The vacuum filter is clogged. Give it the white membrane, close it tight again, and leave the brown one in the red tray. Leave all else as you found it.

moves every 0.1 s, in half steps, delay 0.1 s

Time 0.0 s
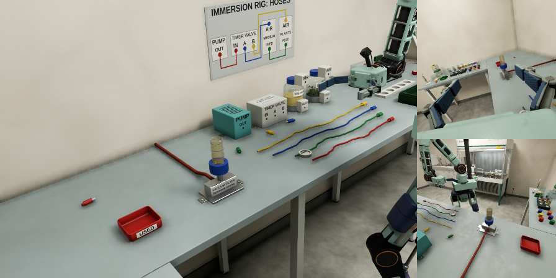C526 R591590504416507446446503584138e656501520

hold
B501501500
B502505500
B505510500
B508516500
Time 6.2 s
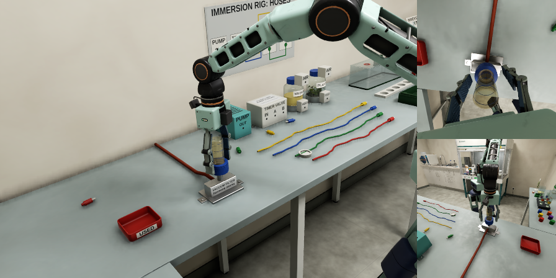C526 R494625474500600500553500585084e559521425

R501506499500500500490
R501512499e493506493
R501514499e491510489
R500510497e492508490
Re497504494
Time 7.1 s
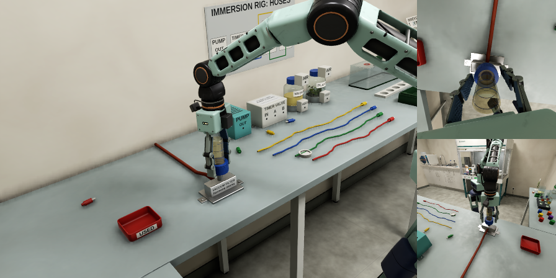C526 R494627473500600500553500585074e557522423

hold
hold
hold
hold
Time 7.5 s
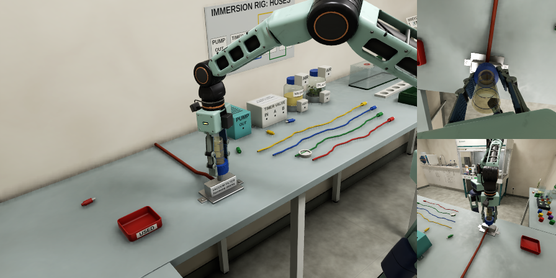C526 R494627473500600500553500585057e558522423

hold
hold
R500500500500476500500
R500500500500448500500
R500500500500420500500
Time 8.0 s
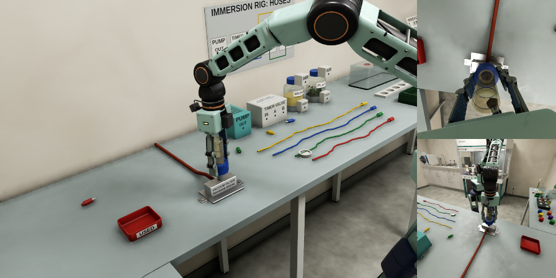C526 R494627473500600500547500588056e558522423

R500500500500398500500
R500500500500388500500
R500500500500386500500
R500500500499388501500
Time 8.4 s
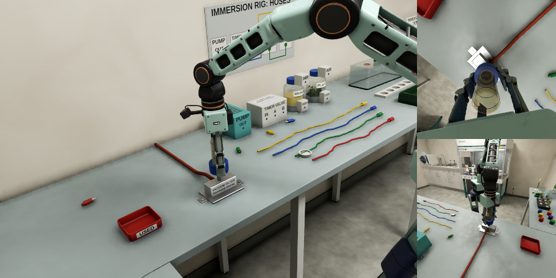C526 R494627473500600500478500598056e560520428

R501500499499386501500
R501500499500388500500
R501500499500386500500
R503500497499386501500
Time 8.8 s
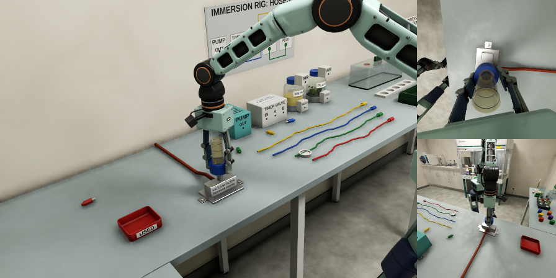C526 R494627474500600500412500548056e563519433

R503500497497388500500
R503500497497388500500
R503500497499388501500
R503500497499386499500
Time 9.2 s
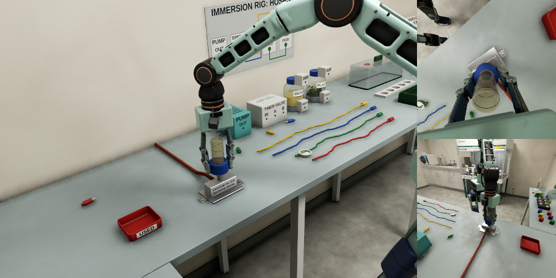C526 R494627474500600500406500465056e565518439

R503500497499386499500
R504498498499386499500
R506498497499388499500e516502536
R504498498499386499500
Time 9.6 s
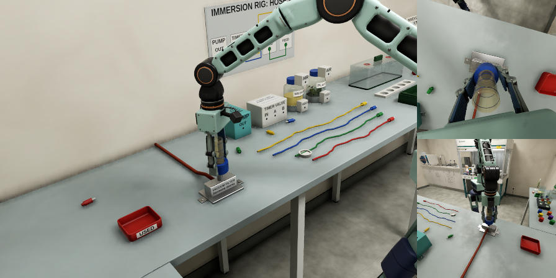C526 R494627473500600501465501406056e568518445

R504498498499386499500
R504498498499388499500
R504498498499388499500
R506498500499388499500
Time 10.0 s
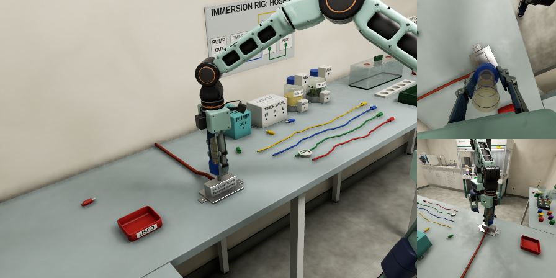C526 R494627473500600500549501413056e571520452

R506498500499388499500
R506498500500388500500
R503498500500388500500
R503498500500386500500
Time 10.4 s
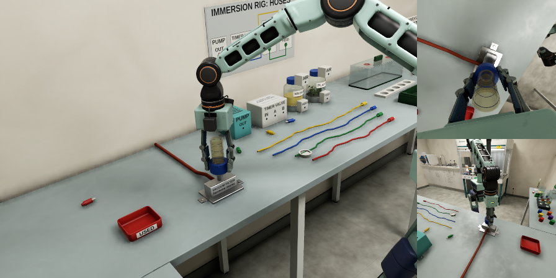C526 R494627473499600500598501479056e573521457

R503498500500388500500
R503498500500388500500
R503498500500390500500e510520528
R503498500500412500500
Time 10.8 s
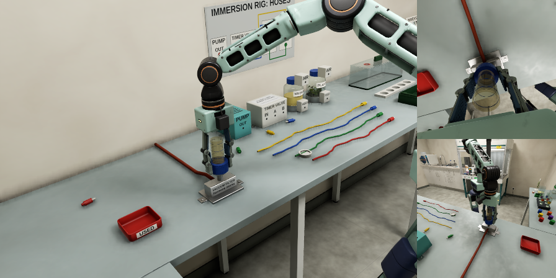C526 R494627473500600500580500561056e576524463

R501498499500436500517
R501498499500464500500
hold
hold
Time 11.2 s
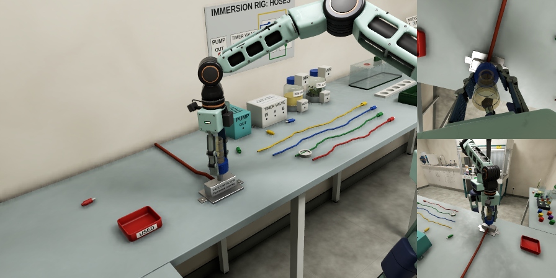C526 R494627473500600500541500591062e577527466

hold
hold
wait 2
R500500500500524500500
R500500500500552500500
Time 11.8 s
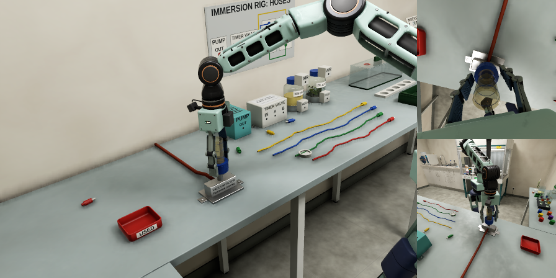C526 R495627473500600500540500591073e577527466

R500500500500580500500
R500500500500602500500
R500500500500612500500
R500500500500612500500
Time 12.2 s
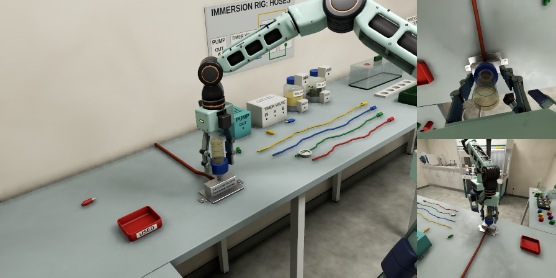C526 R495627473500600500583500555073e576524462

R500500500499612499500e489490479
R500500500500612500500
R500500500501612499500
R501500499500612497500
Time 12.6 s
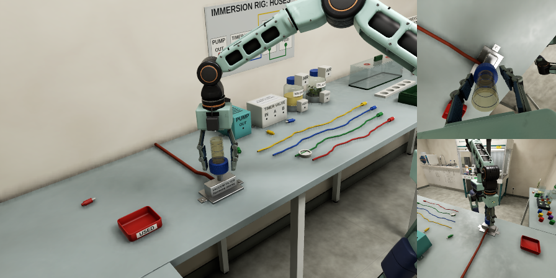C526 R495627473499600500596501473073e574521457

R500498500500612500500
R500500500500612500500
R500500500500612500500
R500500500501612499500e490496478
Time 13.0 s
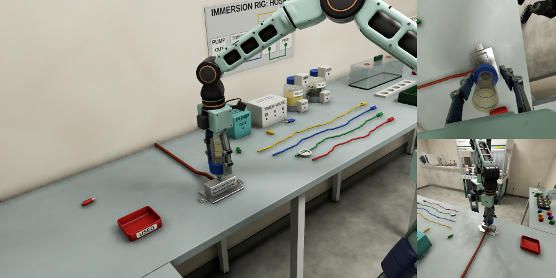C526 R495627473500600500543500410073e571519451

R500500500501614499500
R500500500500614500500
R500500500500612500500
R501500499500612500500
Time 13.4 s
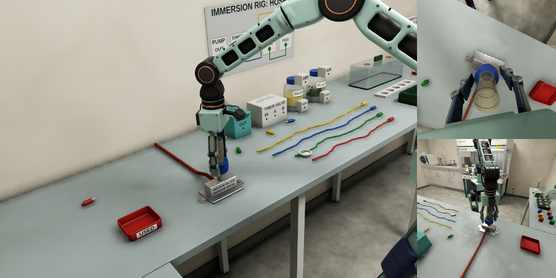C526 R495627473500600500460500408073e568518445

R500500500500612500500
R500502500500612500500
R500502500501612499500
R500500500501610499500
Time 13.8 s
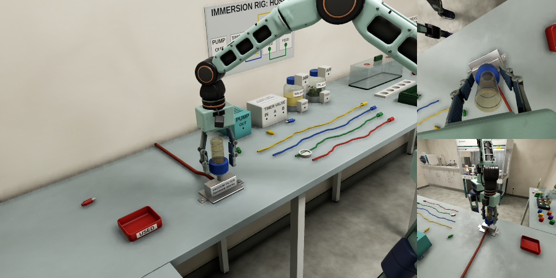C526 R495627473500600500404500471073e566517439

R500500500500612500500
R500500500500614500500
R500502500500612500500
R500500500500610500500
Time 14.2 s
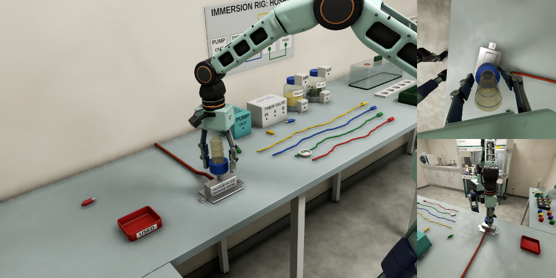C526 R495627473500600500415500553073e563518433

R501500499501614499500
R500500500501614499500
R500500500500610500500e490506481
R500500500500606500500
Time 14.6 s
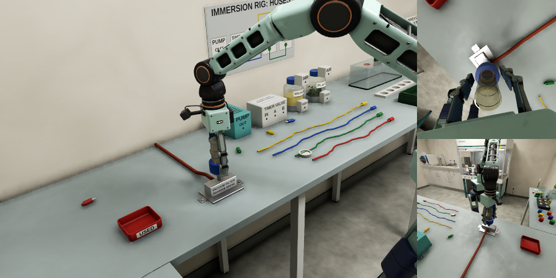C526 R495627473500600500485500599073e560520426

R501500501500590500500
R499500499500562500474
R500500500501534499500
hold
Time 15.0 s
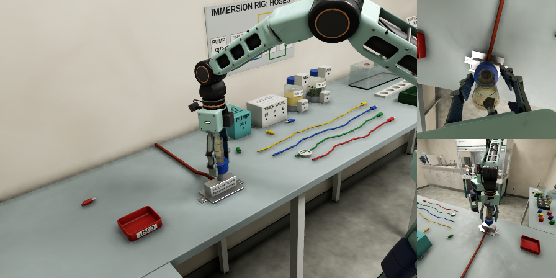C526 R495627473499600500548501587073e558521423

hold
hold
hold
R500502500499496501500
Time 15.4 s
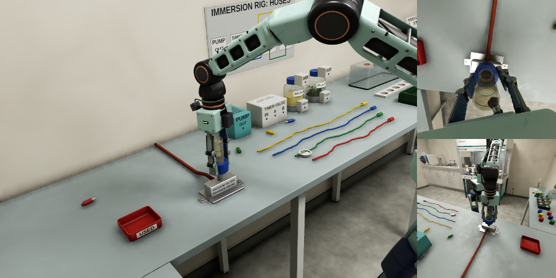C526 R495627473500600500553500585056e558522422

R500502500499476501500
R500502500500450500500
R500502500500420500500
R499502499497398500500
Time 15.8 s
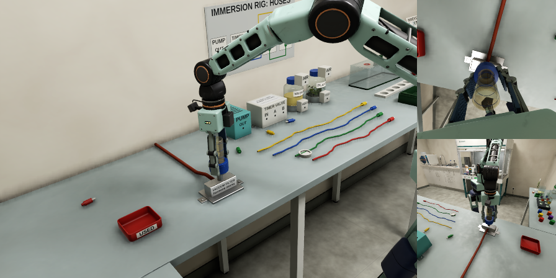C526 R495627473500600501536499593056e558521423

R499502499497390500500
R500502497497388500500
R498502496497386500500
R498502496497388500500
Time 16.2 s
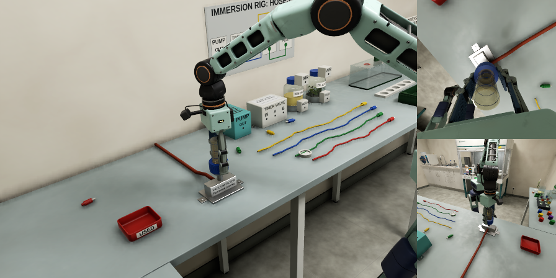C526 R495627474500600501458499591056e561519429

R500502494497388500500
R501502493499386499500
R501502493499388499500
R501502493497386500500
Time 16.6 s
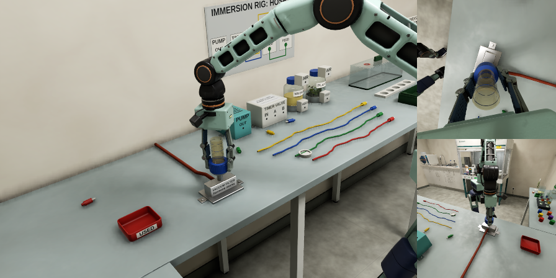C526 R494626474500600501404500528056e563518434

R504502493499384499500e516498536
R504502493499386499500
R505502494497388497500
R505502494497388497500
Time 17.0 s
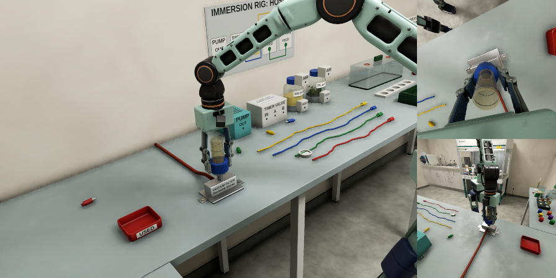C526 R494626474499600501417500445056e567517441

R507502495498386496500
R507502495500388497500
R508502497500388497500
R508502497500386497500
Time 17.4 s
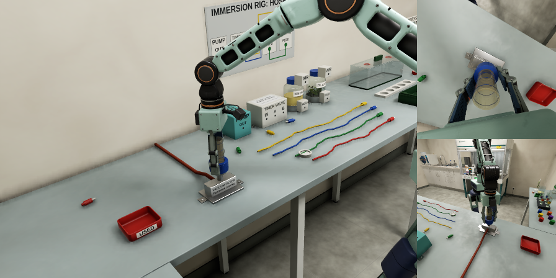C526 R493626473499600500486500401056e569518447

R508504500500386497500
R508504500501386499500
R507504501501386499500
R506504503501388499500
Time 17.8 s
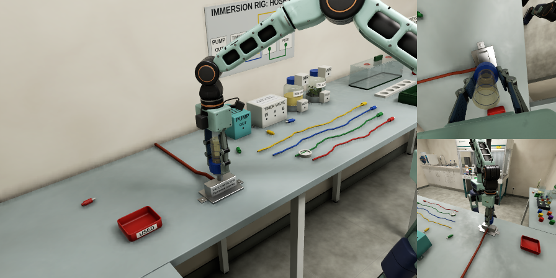C526 R494626473499600500566500425056e571520453

R504504504500386500500
R504504504500386500500e515516535
R503504506500388500500
R503504506500386500500
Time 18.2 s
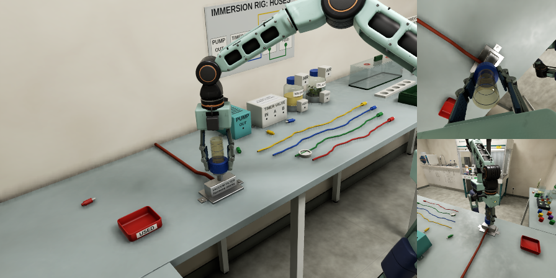C526 R494626473500600500600500500056e574522459

R500502506501386501500
R500500506500392500500
R499500504500412500500
R499498504500434503500
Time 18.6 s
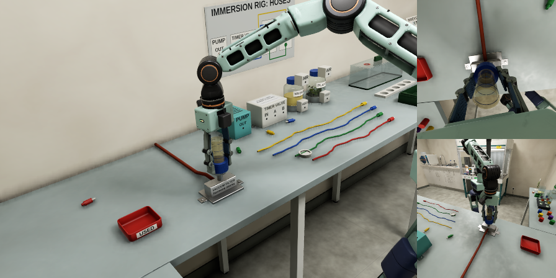C526 R495626473501600500566500575056e576526464

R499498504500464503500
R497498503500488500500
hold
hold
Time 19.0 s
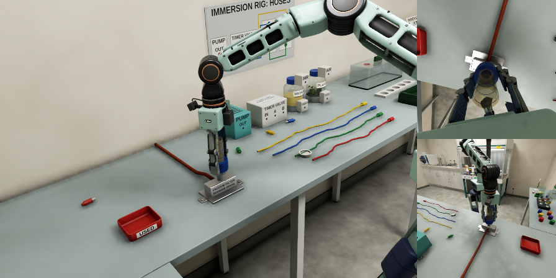C526 R495626473500600500540500592056e577527466

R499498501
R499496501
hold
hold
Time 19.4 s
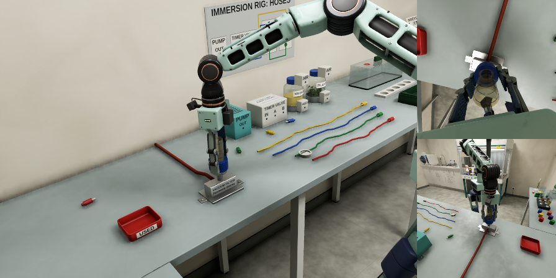C526 R494625473500600500540500592056e577526466

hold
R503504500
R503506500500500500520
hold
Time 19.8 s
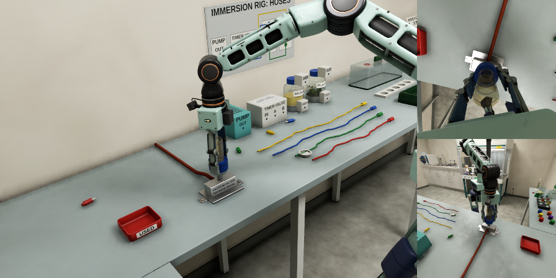C526 R495626473500600500540500592057e577526466

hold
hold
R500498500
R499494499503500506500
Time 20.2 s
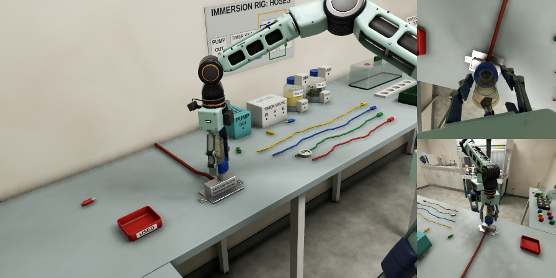C526 R495626473500600500540500592077e577527466

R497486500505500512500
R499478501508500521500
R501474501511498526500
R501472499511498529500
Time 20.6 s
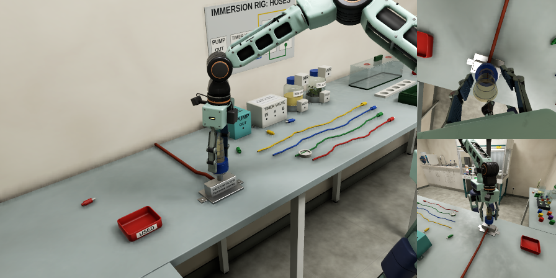C526 R494623473488599505540500592077e582521465

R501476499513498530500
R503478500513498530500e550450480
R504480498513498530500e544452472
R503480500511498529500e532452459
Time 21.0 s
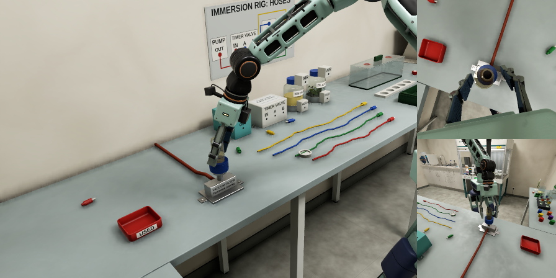C526 R495617473466593514539500592077e593509461

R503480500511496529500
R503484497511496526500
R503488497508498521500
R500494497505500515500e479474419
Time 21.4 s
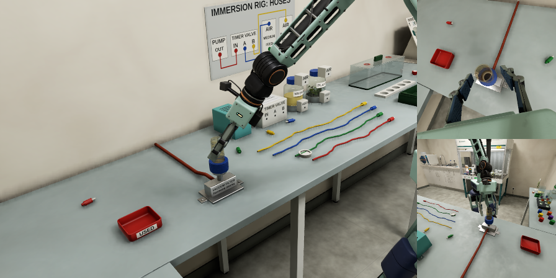C526 R496614473447582521536500593077e598498450

R501494499503500508500e475482423
R501494499502500504500
R500496503
hold
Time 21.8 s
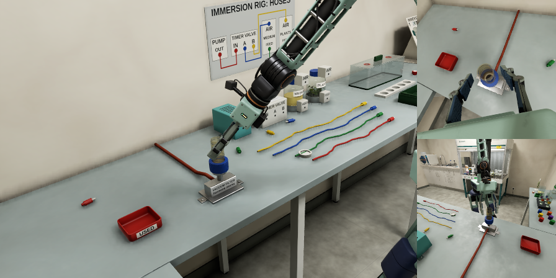C526 R496612472442578522536500593077e594494435

hold
hold
R497502503500500500481
R495506506500500500460
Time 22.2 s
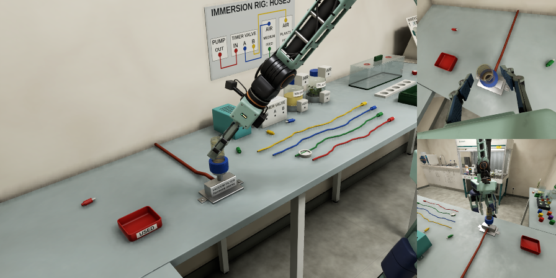C526 R496612473442578522536500593077e593494435

R496504504500500500460
hold
hold
hold
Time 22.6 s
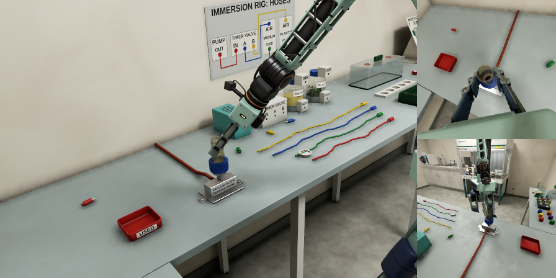C526 R495613473442578522536500593037e592495435

R499500501500500500496
hold
hold
hold
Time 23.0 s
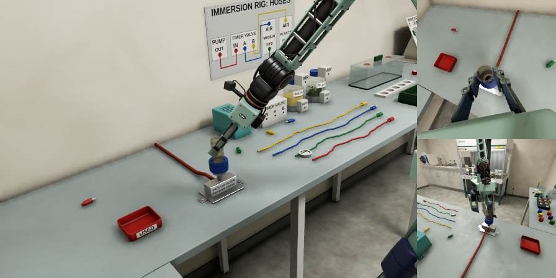C526 R495613473442578522536500593037e592495435

R500488500e523500531
R501472501
R505450510500502500500
R507438519500506500500
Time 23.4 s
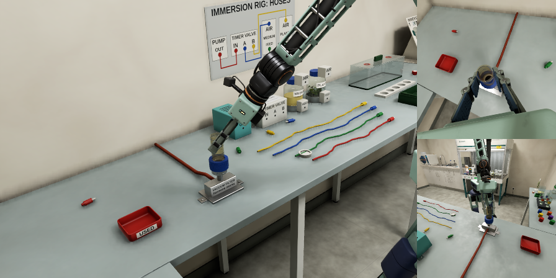C526 R495609474442579523537500593037e597495441

R519458544500512500500
R532488575499520501500
R537516590499522501500
R537532587500522500500
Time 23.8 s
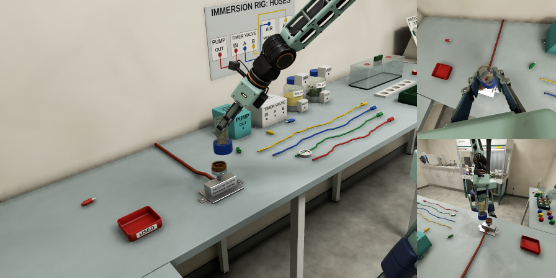C526 R500602486445578529547500588037e606493446

R529542566501514499500
R519548544501506499500
R516554536501504501500e441512473
R511552523500502500500e421512448
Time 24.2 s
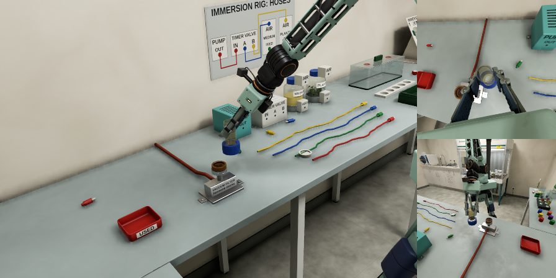C526 R506612500448578534554500584037e601496448

R508544510e423516445
R503536508e438520461
R506540511e449522476
R503542508e454526485
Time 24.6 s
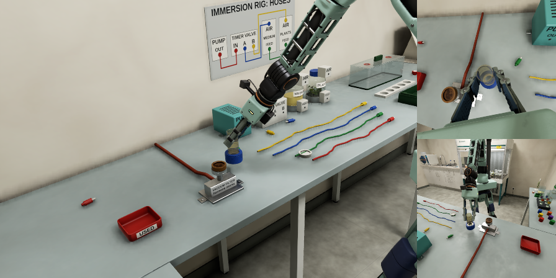C526 R508622502448579533555500584037e586500439

R502546504e453530487
R501544501e457530488
R501538501e463528491
R500532500e470524494
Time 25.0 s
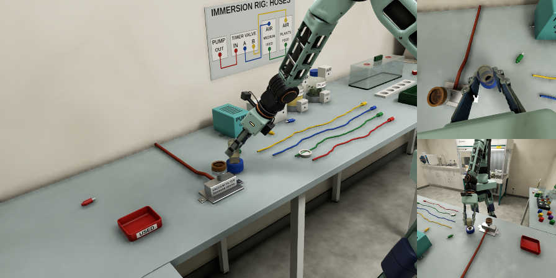C526 R508631503448579534555500584037e576506436

R500528500e476520497
R500520500e484514497
Re491508498
R501504499500500500500
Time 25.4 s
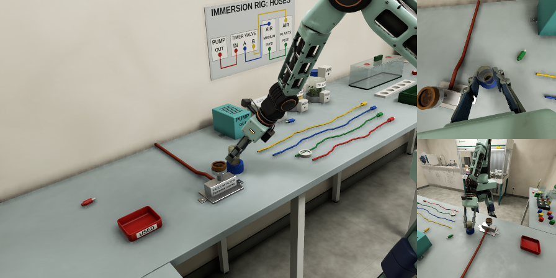C526 R508636503448578534555500584037e571510435

hold
hold
R501504499499500499527
hold
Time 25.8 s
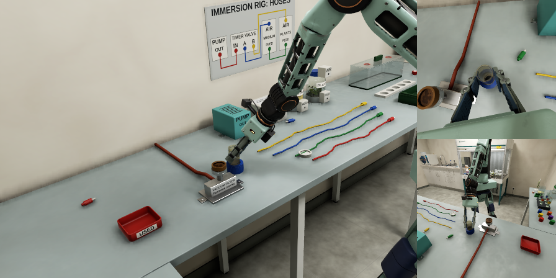C526 R508636503448578534555500584037e570510434

hold
hold
hold
hold
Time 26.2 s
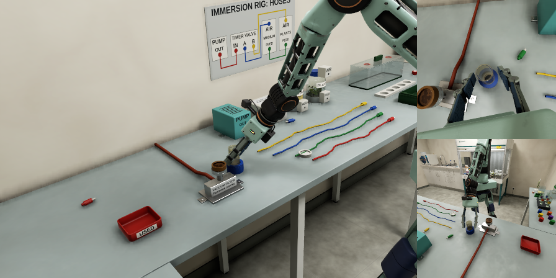C526 R508637503448579534555500584064e570510435

R500492500
R501472499
R504448496
R505422494
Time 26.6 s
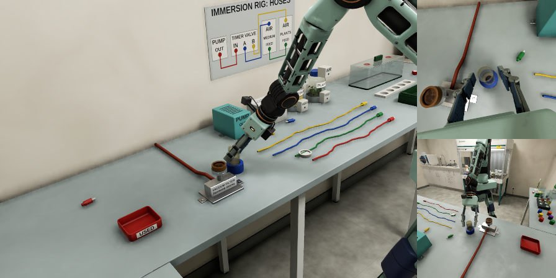C526 R508633503448579534555500584064e572508435

R502416480500498500500
R486432453500490503500
R471462425500484503500
R460488407501482501500
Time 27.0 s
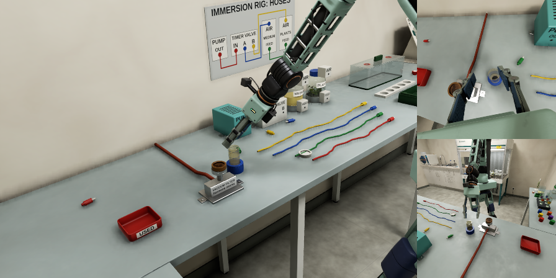C526 R507617496446578532551500586064e587497434

R461500411501482501500
R466502421500484503500
R474500439500488503500
R482502457501490501500
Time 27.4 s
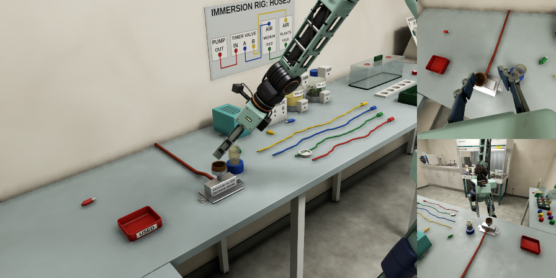C526 R499616477441577525540500592064e585496425

R489502477500494500500
hold
hold
hold
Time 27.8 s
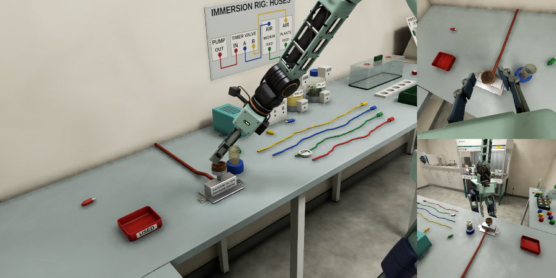C526 R497616473440577524537500593064e584496422

hold
hold
R497512500
R494524500500500500493
R492530500
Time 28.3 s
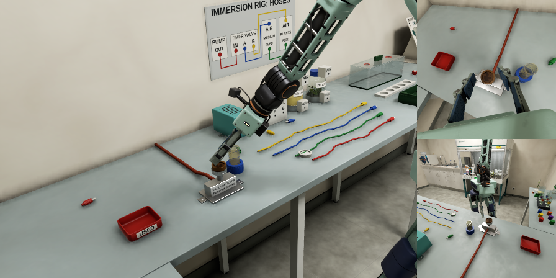C526 R496618473440577523536500593064e584497422

R494530500
R499526501e477516496
R500518500e486510498
R500508500e493506499
